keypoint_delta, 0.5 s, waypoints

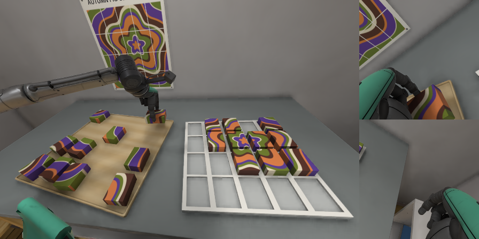R 494 161 89, 0 100 0, 40 0 92, 40, tips 15 9 124, 15 84 125, 6 44 74, -9 40 66, -21 39 60. L -119 286 441, -1 100 0, -3 0 -100, 34, tips 15 -12 124, 15 -78 126, 6 -45 62, -10 -43 56, -22 -42 51. Base. Head 24 26. Camera 387, -5 59 80, 100 8 0

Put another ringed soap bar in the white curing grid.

R500500500502500505499500496t500500500i500500500m500500500r500500500l500500500 L651499491478501524524501476t500488499i501513498m500500500r500501500l501501500 B500500500
